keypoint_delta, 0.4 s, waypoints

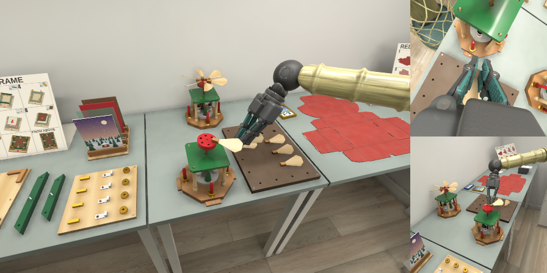R 130 441 501, -49 84 -23, -43 -1 90, 11. Camera 575, 0 66 75, 100 0 0

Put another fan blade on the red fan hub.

R421428511578499450556500414
